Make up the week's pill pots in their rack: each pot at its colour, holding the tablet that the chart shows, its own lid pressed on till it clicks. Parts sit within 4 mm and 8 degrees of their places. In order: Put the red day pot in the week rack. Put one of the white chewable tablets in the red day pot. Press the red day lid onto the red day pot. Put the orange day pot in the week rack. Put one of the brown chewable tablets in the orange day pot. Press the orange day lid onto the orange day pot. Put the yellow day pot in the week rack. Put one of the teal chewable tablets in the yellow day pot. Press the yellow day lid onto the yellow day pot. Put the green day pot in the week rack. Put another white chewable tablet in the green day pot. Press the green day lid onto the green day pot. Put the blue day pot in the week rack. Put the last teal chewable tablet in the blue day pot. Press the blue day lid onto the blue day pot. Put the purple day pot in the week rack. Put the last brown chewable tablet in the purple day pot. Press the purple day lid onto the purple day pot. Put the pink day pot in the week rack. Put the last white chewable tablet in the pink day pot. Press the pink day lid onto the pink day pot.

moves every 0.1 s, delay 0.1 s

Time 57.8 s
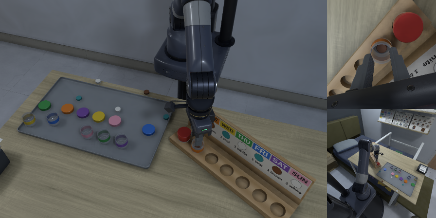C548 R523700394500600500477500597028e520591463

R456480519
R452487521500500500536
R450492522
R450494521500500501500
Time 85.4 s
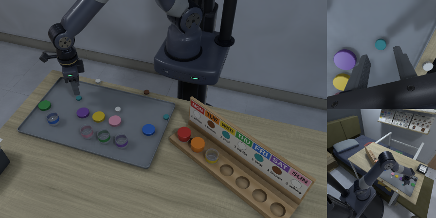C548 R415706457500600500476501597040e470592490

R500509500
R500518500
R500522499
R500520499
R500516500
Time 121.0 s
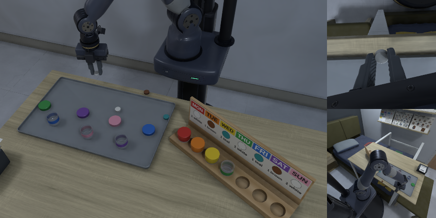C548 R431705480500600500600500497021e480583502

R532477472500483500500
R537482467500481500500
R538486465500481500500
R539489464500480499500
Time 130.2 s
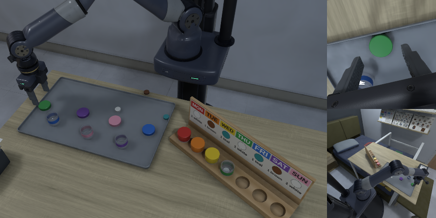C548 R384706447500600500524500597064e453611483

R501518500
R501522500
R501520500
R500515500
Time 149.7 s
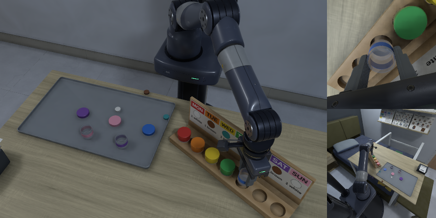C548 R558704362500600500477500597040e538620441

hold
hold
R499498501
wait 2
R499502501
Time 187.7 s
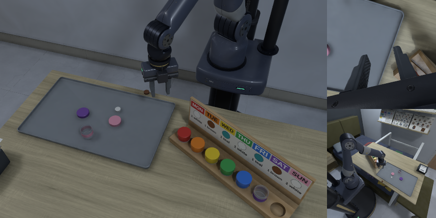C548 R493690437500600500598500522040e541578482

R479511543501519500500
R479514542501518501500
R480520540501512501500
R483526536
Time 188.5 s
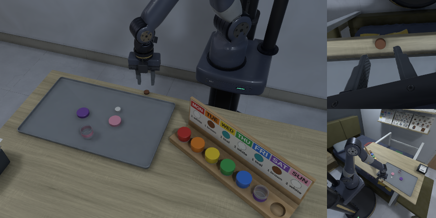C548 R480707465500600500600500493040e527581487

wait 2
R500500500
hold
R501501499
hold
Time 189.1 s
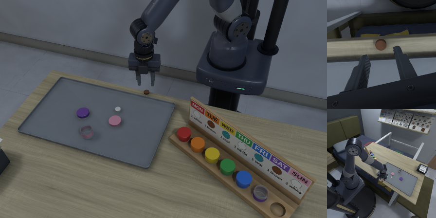C548 R480707465500600500600500493040e527581487

hold
hold
R500509500
R500518501
R499521502
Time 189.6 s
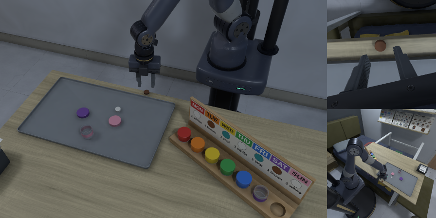C548 R480710464500600500600500493040e526582486

R499520502
R500515501
R501509500500500500478
R501504500
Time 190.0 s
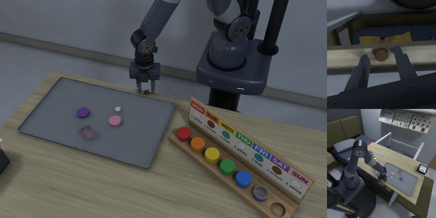C548 R480717465500600500600500493040e520586483

R500502501
hold
R500500500
hold
R500500500500500501497
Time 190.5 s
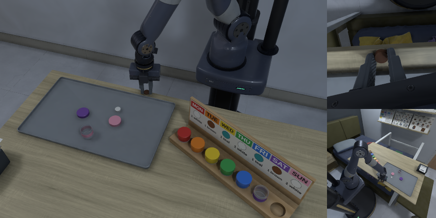C548 R480718465500600500600500493021e519587483

hold
R501500500500500500500
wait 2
R500490500
R500481500
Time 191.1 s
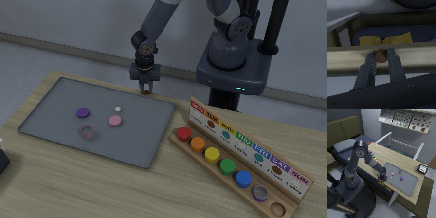C548 R480718465500600500600500493021e519586483

R500476500
R500478501
R500487501
R500496500
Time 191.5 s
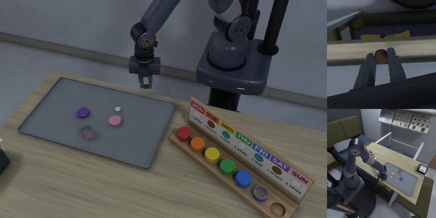C548 R480709465500600500600500493021e526582486

hold
hold
R504486494500496500500
R508473487500492500500
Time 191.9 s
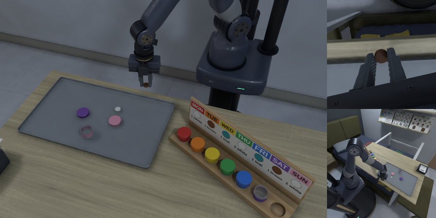C548 R480708465500600500600500494021e528581487

R514470477500487500500
R519474468500483500500
R522479462500481500500
R523483460500481500500
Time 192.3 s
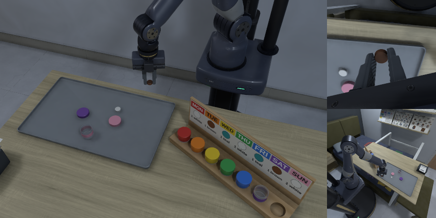C548 R487696453499600500599501515021e538578486

R523486460500481499500
R524488459500481499500
R524490458499480500500
R524491458499481500500
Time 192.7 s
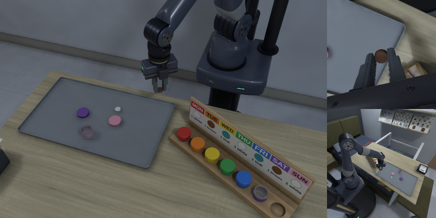C548 R495690438500600501592500539021e542577483

R524492459500481499500
R524492458500481499500
R525494460499481499500
R527495460499481500500
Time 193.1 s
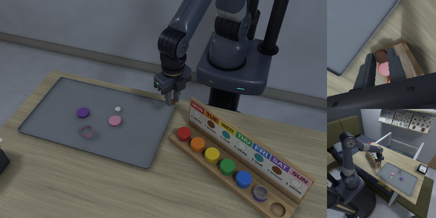C548 R506687419500600501577500564021e545579476

R529497461499481500500
R531498463499481500500
R533498464500481499500
R533498465500482499500
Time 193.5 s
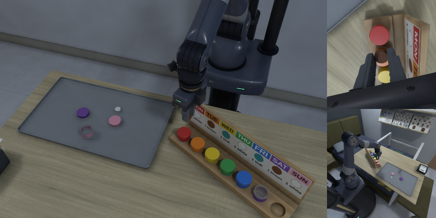C548 R520685400499600500552500585021e548582466

R534499465499481500500
R533499466499481500500
R533499466500481500500
R534500465500481499500
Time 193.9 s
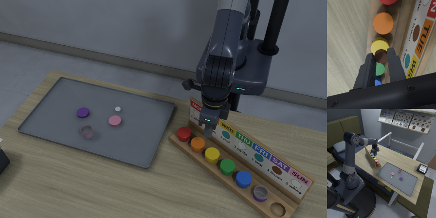C548 R535685384499600500526500597021e553587456

R534502466499481499500
R534503466499481500500
R534505467499482500500
R534508467500482500500
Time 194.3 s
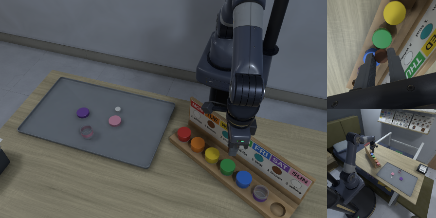C548 R548686371499600500501500600021e557592448

R534513466500484499500
R532519468499488499500
R525528476
R517535484
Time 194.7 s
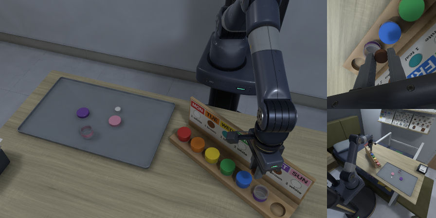C548 R563691356500600501478499598021e563603436

R508531492499500500500
R502521498
R500510501
hold
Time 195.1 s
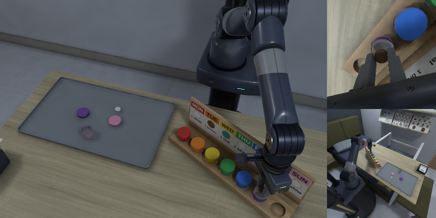C548 R568704351500600500476500597021e565611429

hold
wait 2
R499499502
R499498503
hold
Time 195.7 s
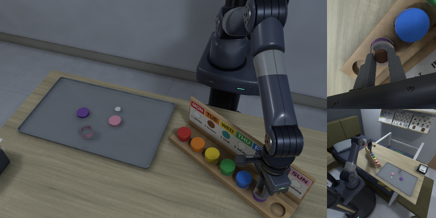C548 R568705352500600500477500597021e565611429

hold
R499499501
hold
R499499501500500500507
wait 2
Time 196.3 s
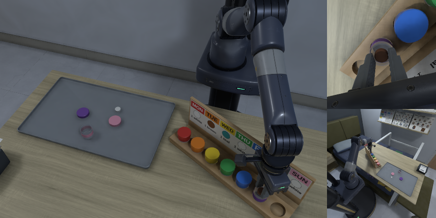C548 R567705352500600500477500597028e565611429

hold
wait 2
R497485503
R492471506
R478467514
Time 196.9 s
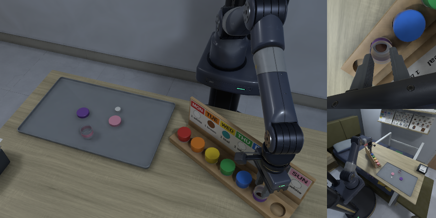C548 R566699352500600500477500597028e564608431

R465472522
R456478526
R453485528500501500536
R452490529
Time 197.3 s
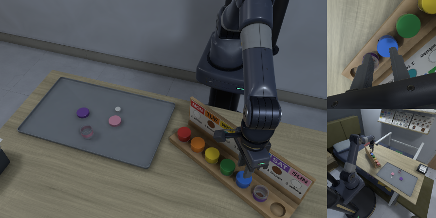C548 R549690363500600499477501597033e557598441

R451492530
R452494529
R452496529
R452498529
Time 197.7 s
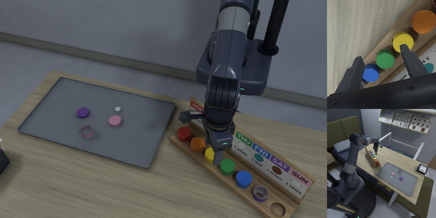C548 R528688375500600499477501597064e548592449

R451498530501501501500
R452499529
R452500529
R452501529500501500500
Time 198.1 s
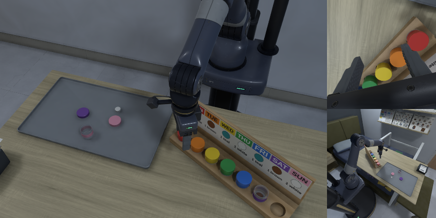C548 R507687388500600500478500598064e540590456

R452500529
R452500529
R452501529
R452501529
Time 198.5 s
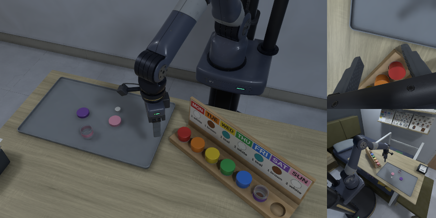C548 R486688400500600500479500598064e531590461

R451501529500501501500
R451502529
R452503528
R452504528
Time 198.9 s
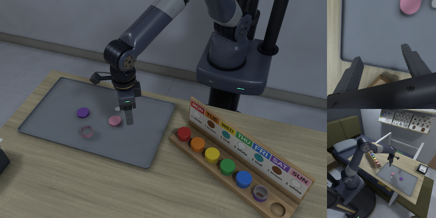C548 R467689411500600500480500598064e523592464

R452505529
R453506529
R453508528
R453510528500501501500
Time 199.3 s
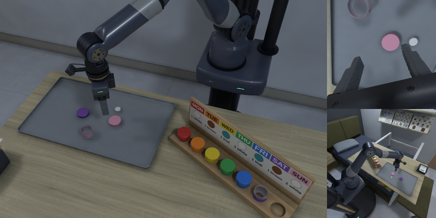C548 R446691423500600500480500598064e512597467

R454514528
R458519525
R464523521
R476523515
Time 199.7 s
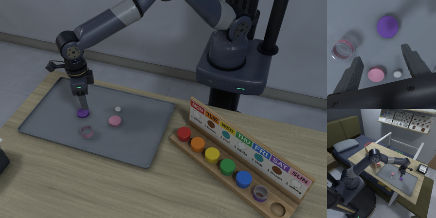C548 R427699435500600500481500598064e499607470

R488520508
R497511502
R500503500
hold
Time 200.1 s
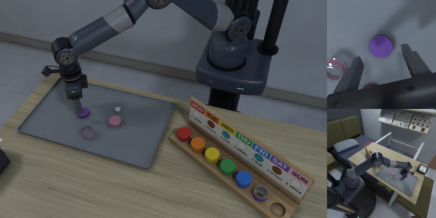C548 R422706438500600500481500598064e493614471

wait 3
R502499500
hold
R502499500
hold
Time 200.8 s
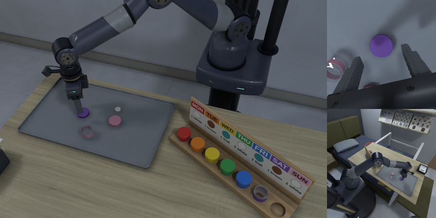C548 R422706437500600500481500598064e494614471

hold
R501508500
R501518500
R501522500
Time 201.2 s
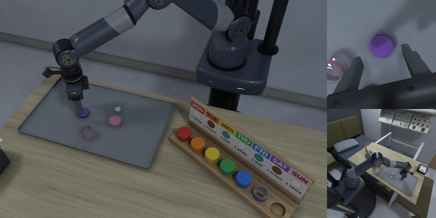C548 R422708437500600500481500598064e493614470

R501520501
R501515501
R501510501500500500473
R500504500
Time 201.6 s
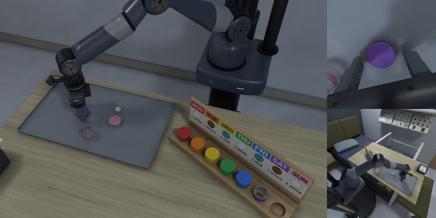C548 R423717437500600500481500598061e491619469

R500501500
hold
hold
hold
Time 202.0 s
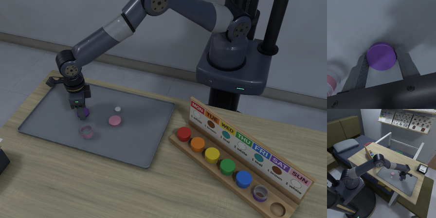C548 R422717437500600500481500598045e491619469

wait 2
R501490500
R501480500
R501475500
R501478501
R501486501
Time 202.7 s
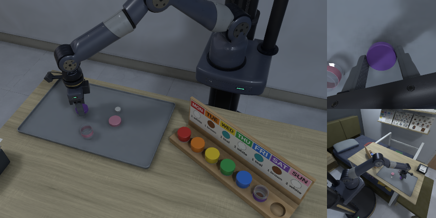C548 R423710437500600500481500598045e493615470

R501494501
hold
hold
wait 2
R507487496
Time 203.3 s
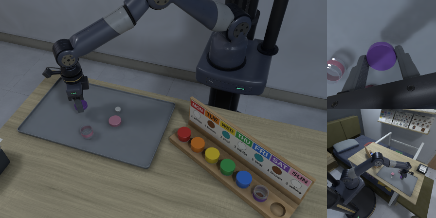C548 R423707437500600500481500598045e493614470

R516475491
R529471484
R540475479
R546480475
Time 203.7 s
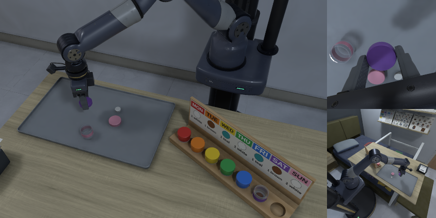C548 R431698432499600500481500598045e499608470

R548485474500499499500
R548488473
R547490473
R549492473
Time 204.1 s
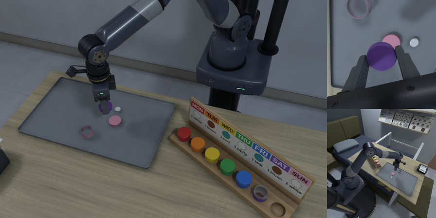C548 R454691419500600500480500598045e515596466

R549493473
R548494473
R547495473
R548495473500499500500
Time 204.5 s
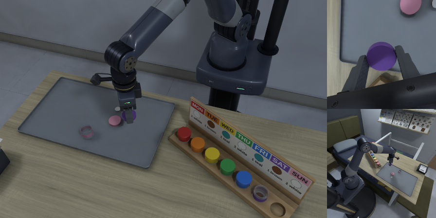C548 R472689408500600500480500598045e523592463

R548496474
R548496473
R549497473499499499500
R548497473
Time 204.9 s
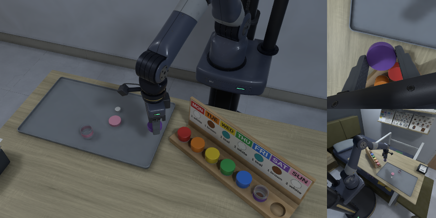C548 R494688395499600500479499598045e533590459

R547497473
R548497473
R548497473
R548498473500499499500
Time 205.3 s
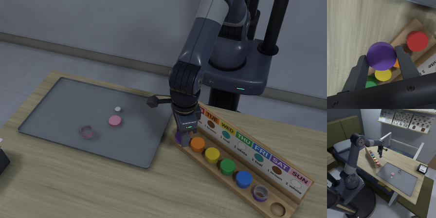C548 R517687382499600500478500598045e544590453

R547499473
R548500473
R547500473
R548502473
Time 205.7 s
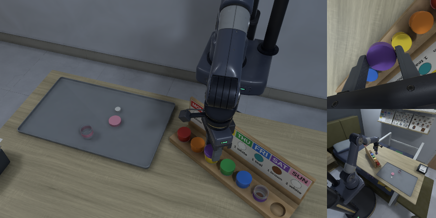C548 R538687369500600500478500597045e552594446

R548505473
R547508473500499500500
R545511474
R540518478
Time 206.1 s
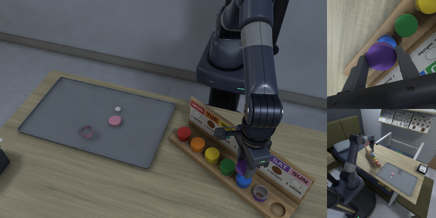C548 R556690359499600501477499597045e559599439

R533525481499500499500
R519526489
R507523497
R501513501
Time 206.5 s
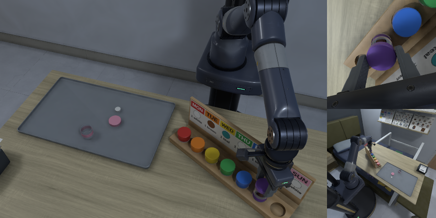C548 R568701352500600500477500597045e565610430

hold
R499499501
hold
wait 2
R498499502
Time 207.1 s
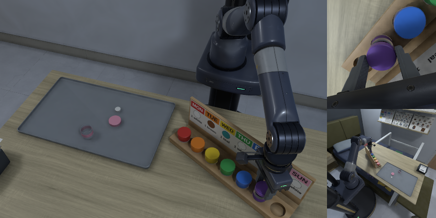C548 R568702351500600500477500597045e565610430

hold
R498499502
R499499502
hold
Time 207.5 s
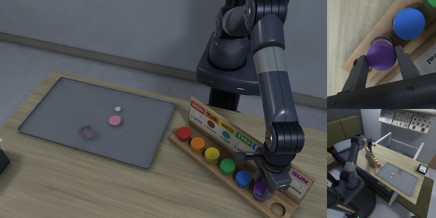C548 R567703352500600500477500597045e565610430

hold
R500502501
R500506501
R500508501
R500508502
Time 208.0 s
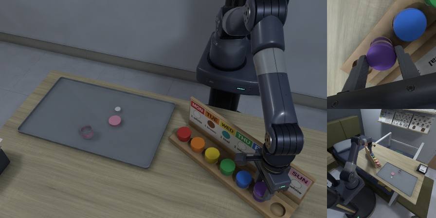C548 R568705352500600500477500597045e565611429

R500508502
R499507501
R499507501
R499509501
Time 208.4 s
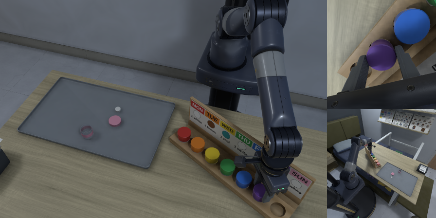C548 R568707352500600500477500597045e565612429

R499509501
hold
hold
hold
R500499501
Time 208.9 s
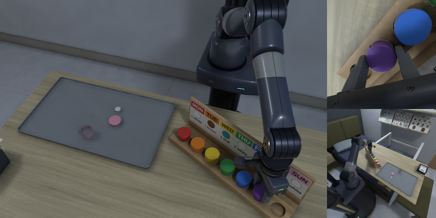C548 R568708352500600500477500597045e565612428

R500494501
R499493501
hold
hold
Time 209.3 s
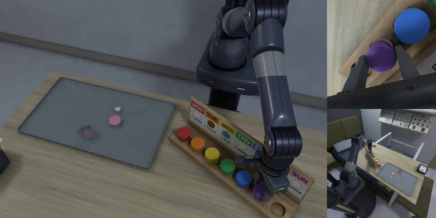C548 R567707352500600500477500597045e565611429

R500498501
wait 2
R499502502
R499505502500500500515
R500504501500500500505
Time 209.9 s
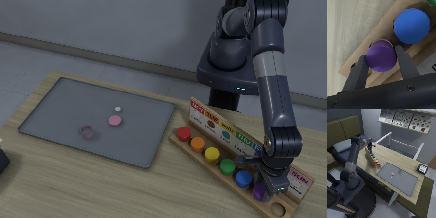C548 R568707352500600500477500597045e565611429

R500500501
hold
hold
hold
R499485501
